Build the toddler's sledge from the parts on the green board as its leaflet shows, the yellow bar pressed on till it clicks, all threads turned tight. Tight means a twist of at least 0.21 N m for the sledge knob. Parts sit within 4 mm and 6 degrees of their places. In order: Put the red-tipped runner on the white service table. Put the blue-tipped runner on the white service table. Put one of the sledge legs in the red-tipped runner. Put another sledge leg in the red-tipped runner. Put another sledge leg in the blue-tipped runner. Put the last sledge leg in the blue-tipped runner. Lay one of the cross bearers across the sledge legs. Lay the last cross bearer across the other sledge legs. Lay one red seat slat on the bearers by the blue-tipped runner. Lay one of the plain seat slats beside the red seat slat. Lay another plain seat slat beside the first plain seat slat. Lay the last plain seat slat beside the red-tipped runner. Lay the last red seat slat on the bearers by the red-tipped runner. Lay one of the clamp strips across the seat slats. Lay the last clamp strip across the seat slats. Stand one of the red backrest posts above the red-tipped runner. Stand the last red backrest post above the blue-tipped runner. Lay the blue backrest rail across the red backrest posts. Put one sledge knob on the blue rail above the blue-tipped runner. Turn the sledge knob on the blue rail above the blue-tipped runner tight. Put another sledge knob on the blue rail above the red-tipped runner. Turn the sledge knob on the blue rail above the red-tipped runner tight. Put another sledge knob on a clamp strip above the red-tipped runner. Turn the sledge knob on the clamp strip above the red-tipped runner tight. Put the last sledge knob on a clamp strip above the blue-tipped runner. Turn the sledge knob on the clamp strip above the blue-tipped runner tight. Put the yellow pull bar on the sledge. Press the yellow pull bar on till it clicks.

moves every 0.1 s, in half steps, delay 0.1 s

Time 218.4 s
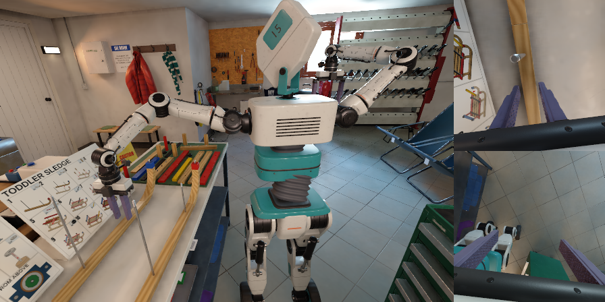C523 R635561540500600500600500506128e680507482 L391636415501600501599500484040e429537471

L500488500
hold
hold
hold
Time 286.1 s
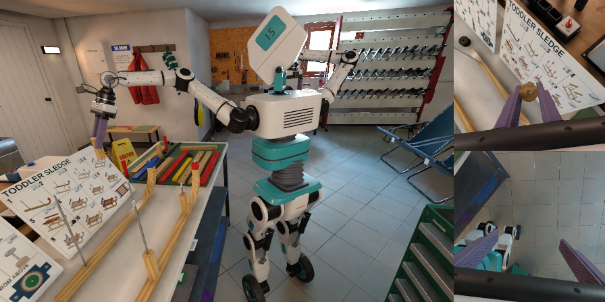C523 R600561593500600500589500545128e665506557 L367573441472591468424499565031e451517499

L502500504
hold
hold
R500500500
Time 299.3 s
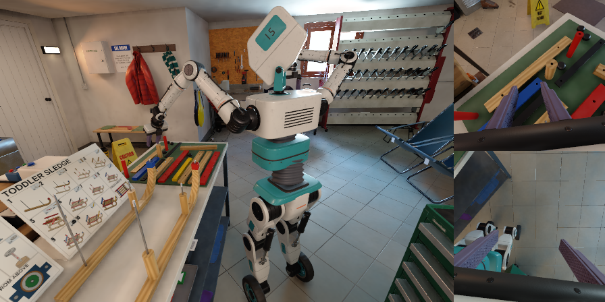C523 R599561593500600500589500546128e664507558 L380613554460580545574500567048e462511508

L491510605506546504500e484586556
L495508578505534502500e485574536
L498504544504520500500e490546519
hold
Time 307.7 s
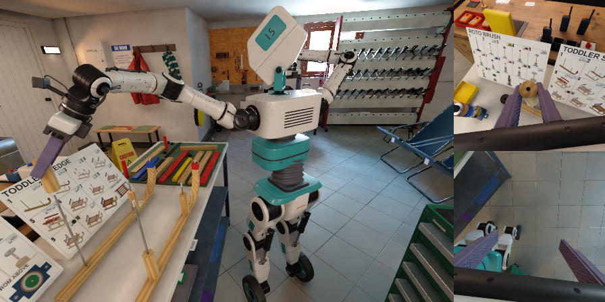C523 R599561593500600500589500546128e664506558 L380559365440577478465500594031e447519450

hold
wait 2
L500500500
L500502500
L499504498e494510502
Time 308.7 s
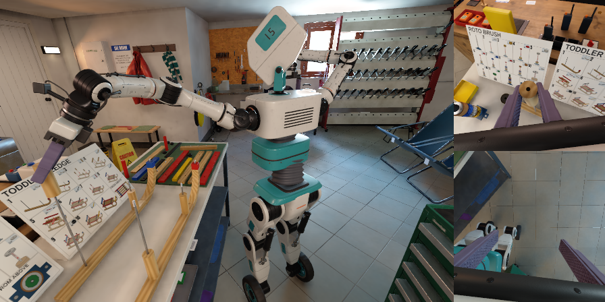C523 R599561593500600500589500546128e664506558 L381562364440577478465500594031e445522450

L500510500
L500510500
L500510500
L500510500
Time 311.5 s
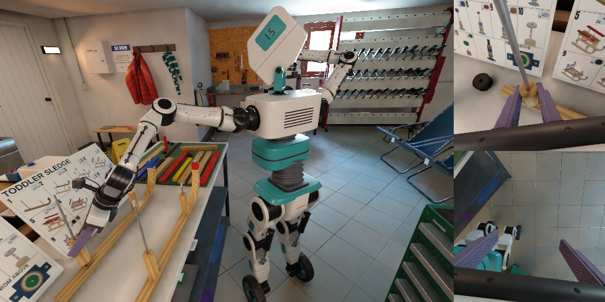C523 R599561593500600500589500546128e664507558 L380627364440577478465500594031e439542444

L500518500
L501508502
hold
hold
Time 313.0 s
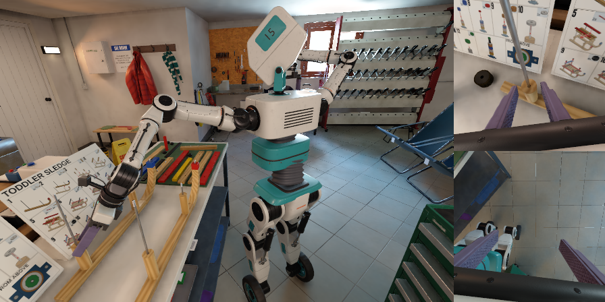C523 R599561593500600500589500546128e664507558 L385622366439576478465500594048e440538446

L516470507
hold
L500500500
hold
L500498506
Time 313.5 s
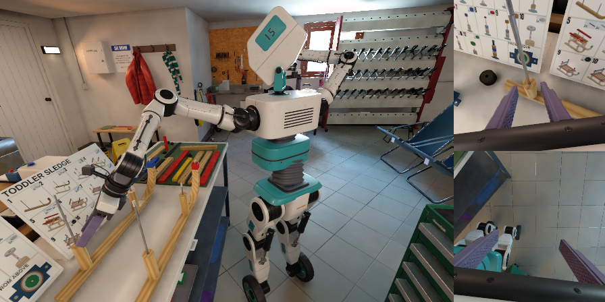C523 R599561593500600500589500546128e664507558 L388616367440577478465500594048e440533450

L500492532501510497500
L500482565501524493500
L502472596502534488500
L503466618503542486497e510452552
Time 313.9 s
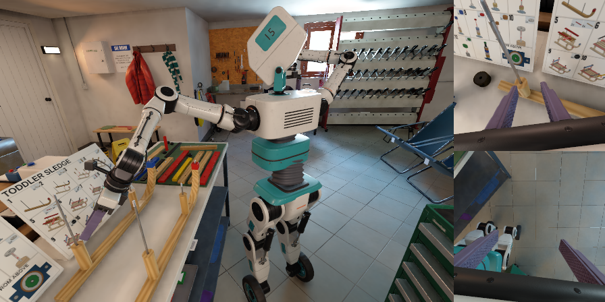C523 R599561593500600500589500546128e664507558 L388614374440578483474500596048e440530453

L504464626502544484500e514452557
L505464628502546484500
L506464627501546482500
L506464627500546483500
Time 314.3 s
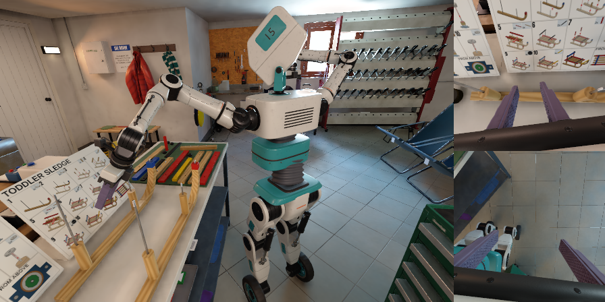C523 R599561593500600500589500546128e664507558 L389606401446584502506501600045e443520467

L506470627498546484500
L506476627496546484500e523480566
L507488629496548484500e525484566
L507496629494548485500
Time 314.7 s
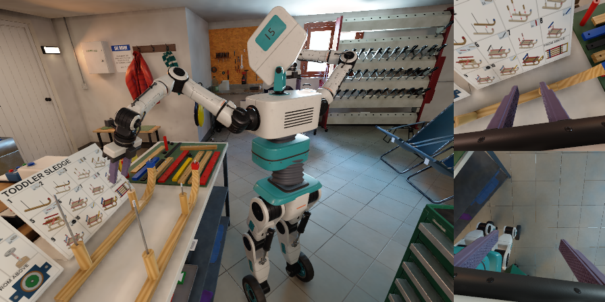C523 R599561593500600500589500546128e664507558 L391599429460590516540501592045e448515483

L508500626492548486500
L508502626492548486500
L507502624491546489500
L507504623489546489500e533508566
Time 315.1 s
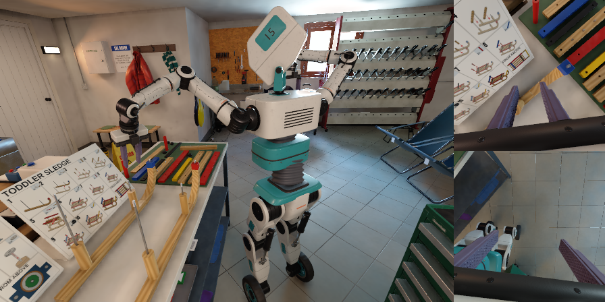C523 R599561593500600500589500546128e664507558 L393599461480595522573500568045e455516504

L507512623487548490500e531512561
L505522619488546492500
L506538614489544494500
L504550611488542496500
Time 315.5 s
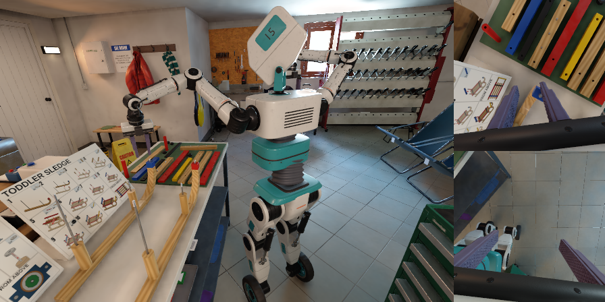C523 R599561593500600500589500546128e664506558 L394602485492598517591500542045e461519514

L503556607488542496500
L504558604488540496500
L504558604488540498500e518546540
L502554601489540500500e518542534
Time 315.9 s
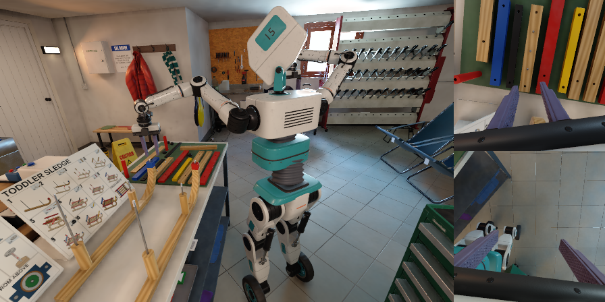C523 R599561593500600500589500546128e664506558 L395614509499600508599500510045e465529526

L499544582490532502500e515538526
L501532560494522502500
L499516530498512501500
L499504509
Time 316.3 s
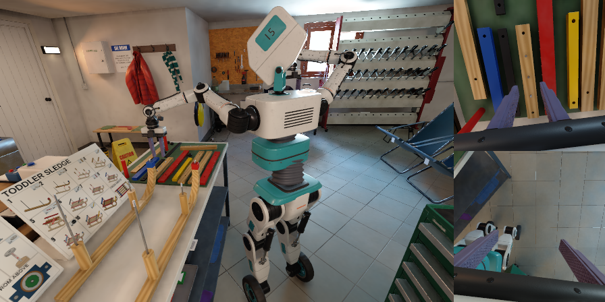C523 R599561593500600500589500546128e664507558 L396624528500600500599500485045e468538532

hold
hold
L499528498
L499558498
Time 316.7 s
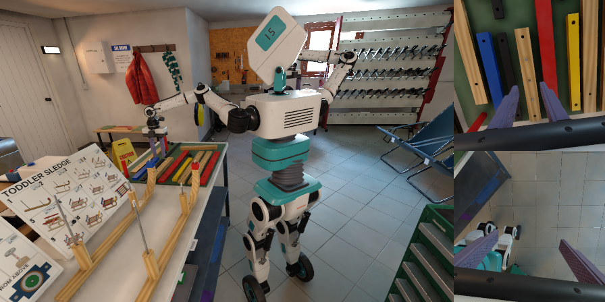C523 R599561593500600500589500546128e664507558 L396624529500600500599500484045e468539533

L499568498
L499562498
L502550499
L500538500e495512498
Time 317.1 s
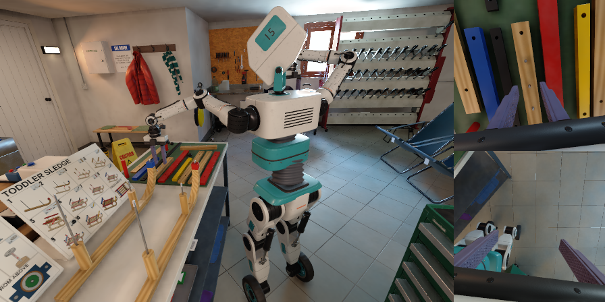C523 R599561593500600500589500546128e664507558 L396638529501600500599499484045e466546533

L500532500e495512498
L500530500e496516500
L500520500
hold
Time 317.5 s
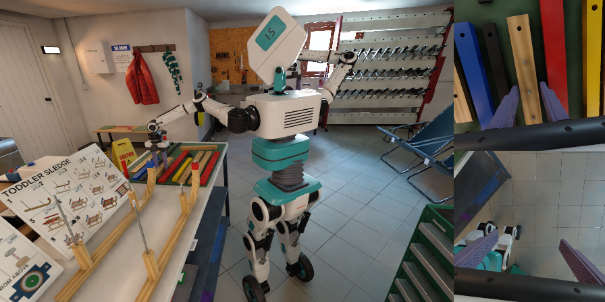C523 R599561593500600500589500546128e664507558 L396646529500600500599500484045e465550533

hold
L500498500500500500460
L500498500500500500460
L500500500500500500460
hold
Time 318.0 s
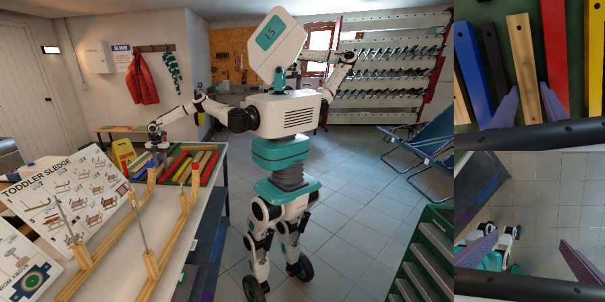C523 R599561593500600500589500546128e664506558 L396646528500600500599500484045e465550533

L500500500500500500460
hold
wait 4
L500476500
L500454500
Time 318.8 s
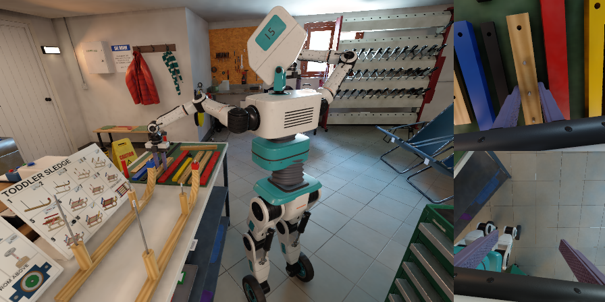C523 R599561593500600500589500546128e664506558 L396646528500600500599500484035e465550533

L500446500
L502454499
L500472500
hold
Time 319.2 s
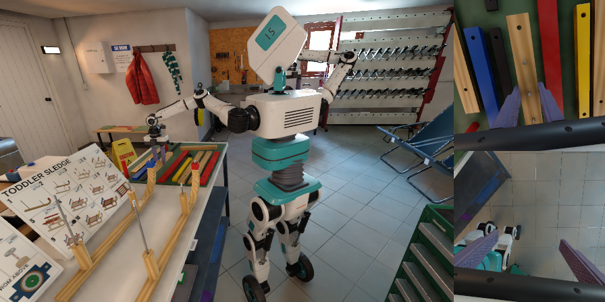C523 R599561593500600500589500546128e664506558 L396636528500600500599500484035e467545533

hold
hold
L500466500
L500430500e511460495
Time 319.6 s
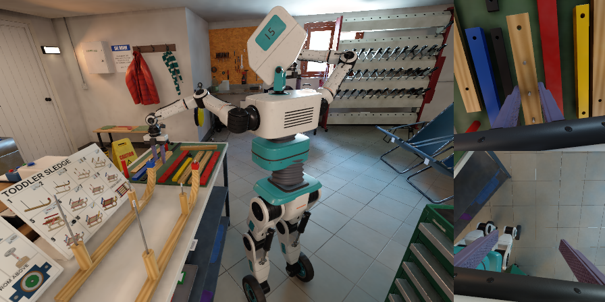C523 R599561593500600500589500546128e664506558 L396635528500600500599500484035e467544533

L503400501e514446492
L501384497e514442488
L501376493500496500500e513442484
L506378483500492500500e514444481
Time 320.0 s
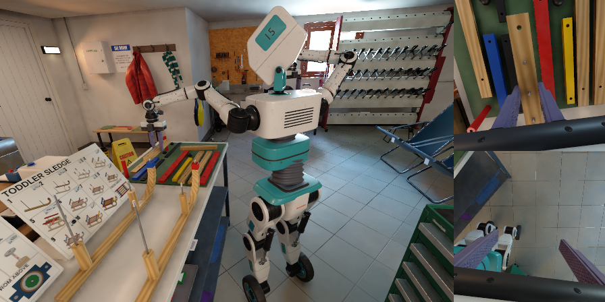C523 R599561593500600500589500546128e664506558 L396611528500600500599500485035e470534532

L512386461499484498500e512446478
L518400439499476498500e513452479
L526434410500464500500e515458483
L532466392500456500500e514468486
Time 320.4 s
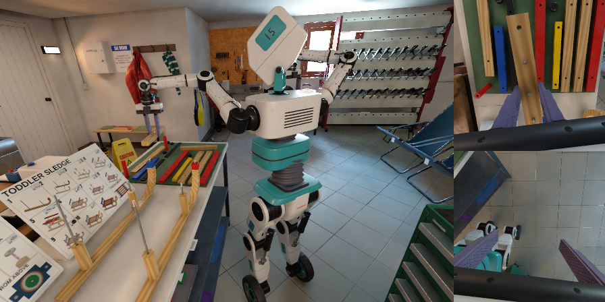C523 R599561593500600500589500546128e664506558 L399588517500600500600500500035e473522527

L534486382499454498500e505478485
L535496380497452499500e496484484
L535500378497450499500e488486481
L535500378497450499500e479488476
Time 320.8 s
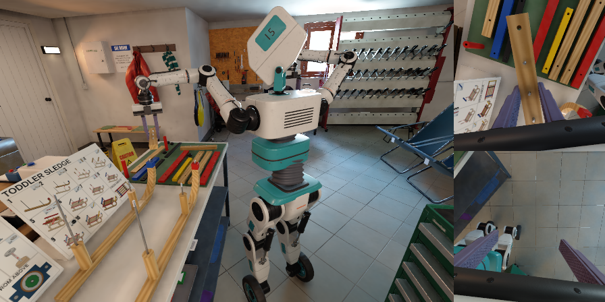C523 R599561593500600500589500546128e664506558 L407585488500600501591500541035e474515523

L536500377500452500500
L536500377500452500500
L535500380497452499500
L533500381497452499500e461494451
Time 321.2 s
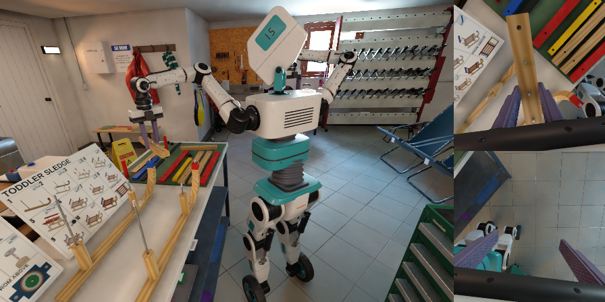C523 R599561593500600500589500546128e664506558 L414585464499600501573500568035e469512517

L535500380497452499500e459492441
L536500377497450499500e456496434
L535500378498450501500
L533498385500454500500
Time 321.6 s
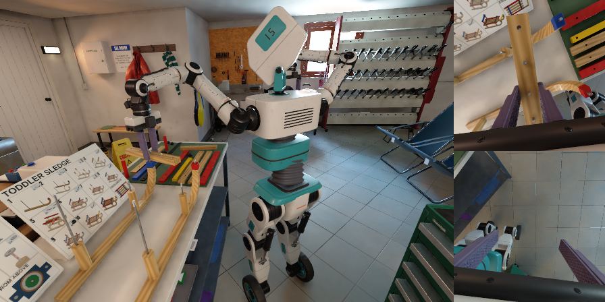C523 R599561593500600500589500546128e664507558 L422585437500600501542500591035e460511504

L527498407498464501500
L520500432497474499500
L510498466497486499500
L503498490
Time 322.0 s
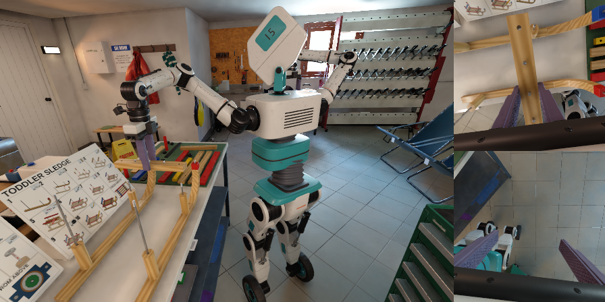C523 R599561593500600500589500546128e664507558 L428585418500600500518500598035e452512490

hold
L499500503500500500500
L500500500
L499502503
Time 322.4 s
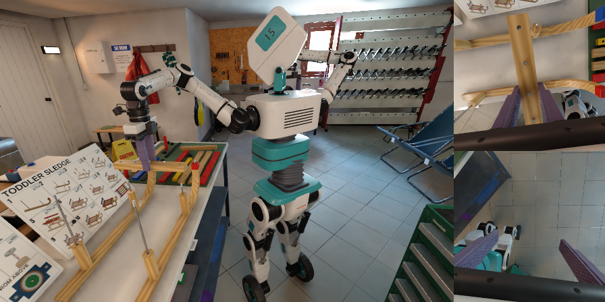C523 R599561593500600500589500546128e664507558 L428585418500600500517500599035e451512489

L492520518
L486542534
L484554539e499514529
L485556538500498500500
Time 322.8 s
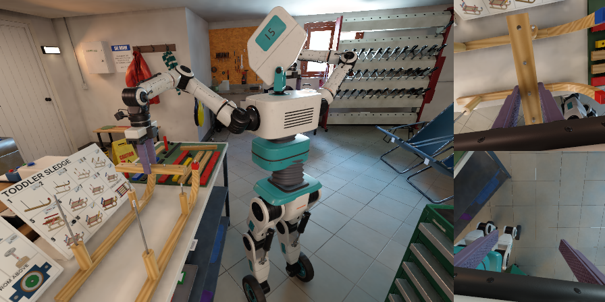C523 R599561593500600500589500546128e664507558 L426592423500600500517500599035e451514492

L490544528
L492528518
L495520513
L497518510
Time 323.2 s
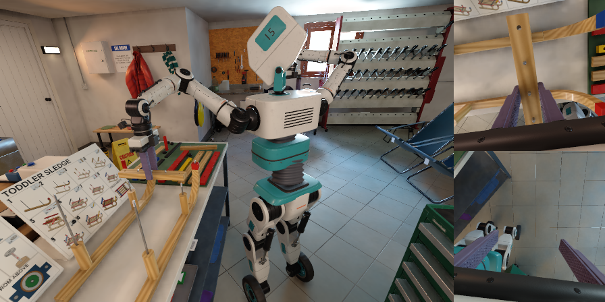C523 R599561593500600500589500546128e664507558 L423601428500600500516500599035e450517496

L499520507
L498518505
L499512503
hold
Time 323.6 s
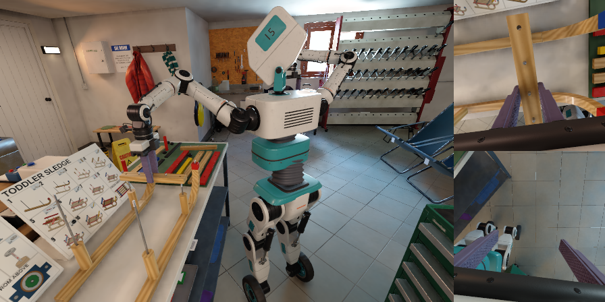C523 R599561593500600500589500546128e664507558 L423605430500600500516500599035e450519497

hold
hold
L500500500
L500504500
L500506500
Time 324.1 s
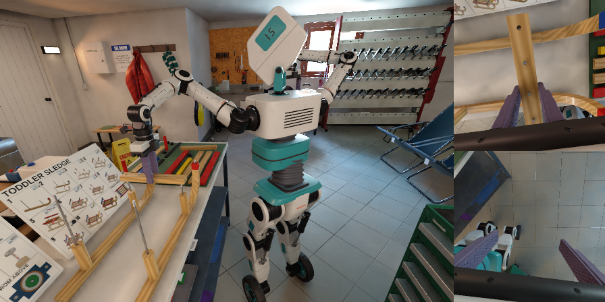C523 R599561593500600500589500546128e664507558 L423606430500600500516500599035e449519497

L500508500
L500508500
L500506500
L500504500
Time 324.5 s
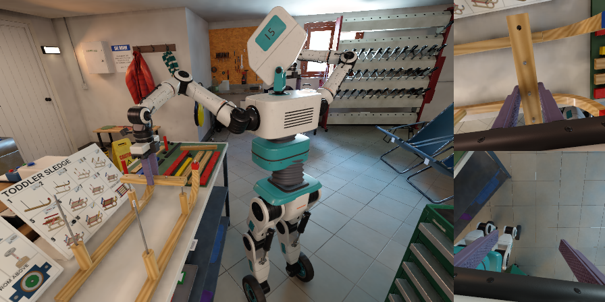C523 R599561593500600500589500546128e664507558 L423607430500600500516500599035e449519497

hold
L500500500
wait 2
L500488500
L501480502499500498500
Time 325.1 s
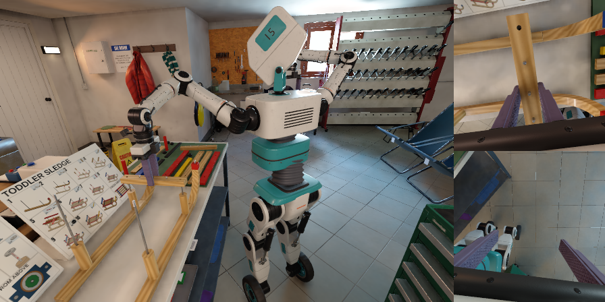C523 R599561593500600500589500546128e664507558 L423608430500600500516500599035e449520497

L501484502
hold
hold
hold
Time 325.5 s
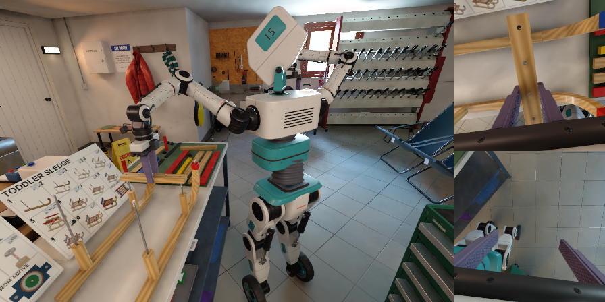C523 R599561593500600500589500546128e664507558 L423605430501600500516500599035e449519498

L502502499
L500506500
L500508500
L500508500
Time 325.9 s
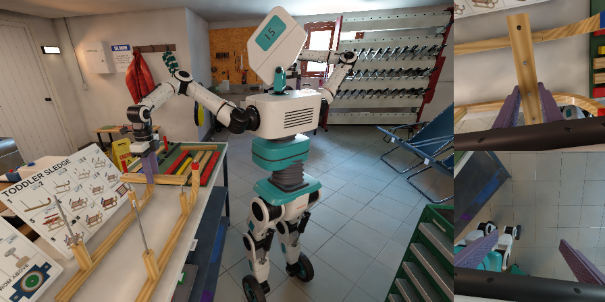C523 R599561593500600500589500546128e664507558 L423606430501600500516500599035e449519498

L501508502
L501508502
L500506500
hold
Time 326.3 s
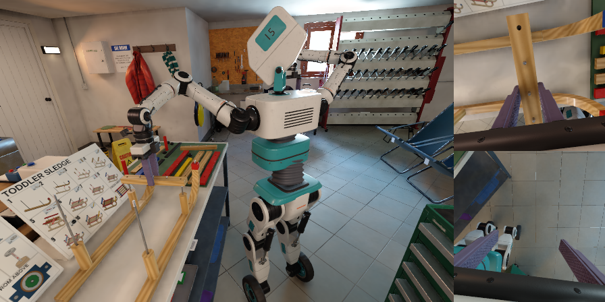C523 R599561593500600500589500546128e664507558 L423608430501600500516500599035e449520497

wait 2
L500500500
L500504500
L500506500
L500508500
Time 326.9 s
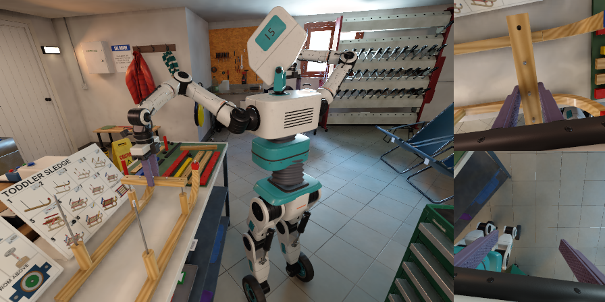C523 R599561593500600500589500546128e664507558 L423609430501600500516500599035e449520497

L500508500
L500508500
L502508499
L502508499
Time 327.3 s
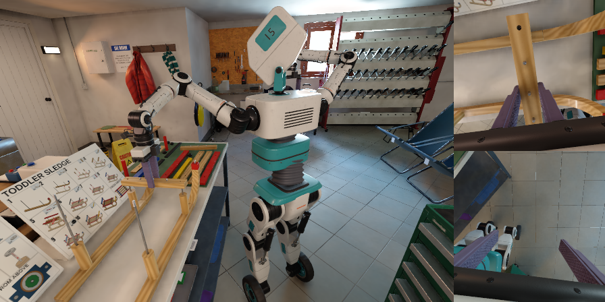C523 R599561593500600500589500546128e664507558 L423611430501600500516500599035e448521497

L500504500
hold
hold
L500516500e498498494
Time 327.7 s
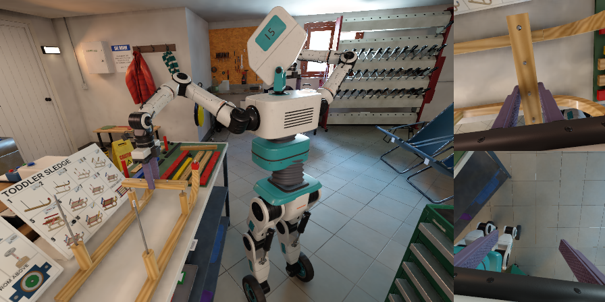C523 R599561593500600500589500546128e664507558 L423612430501600500516500599035e448521497

L500532500
L501530502
L500520500
L500514500
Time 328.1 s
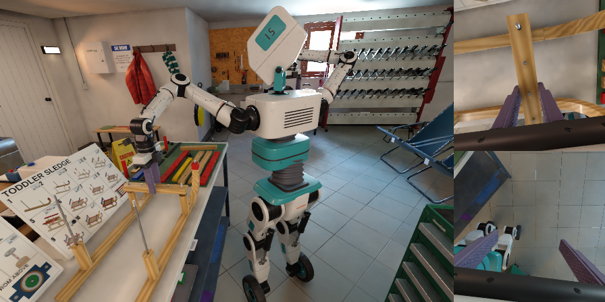C523 R599561593500600500589500546128e664506558 L423618430501600500516500599035e447522496

L500512500
hold
hold
hold
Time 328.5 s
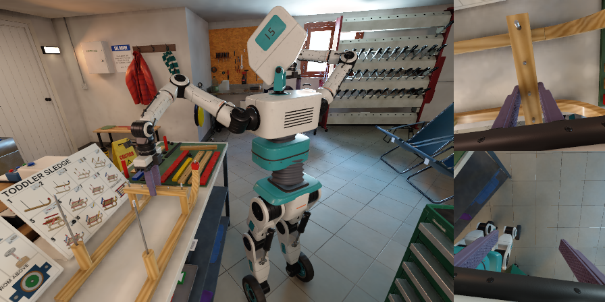C523 R599561593500600500589500546128e664506558 L423620430501600500516500599035e446523495

L500502500499500498510
L500502500500500500509
hold
L502500499
L500494500
L500468500
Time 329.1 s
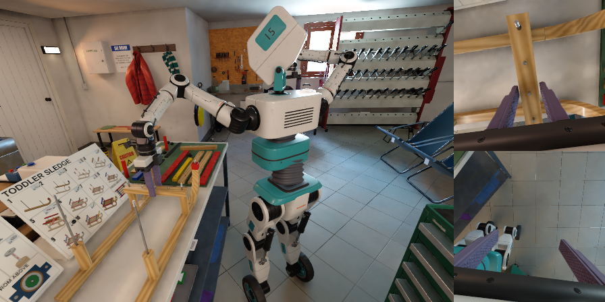C523 R599561593500600500589500546128e664506558 L423620430500600500516500599044e446523495

L500442500
L500434500
L498440501
L500464500
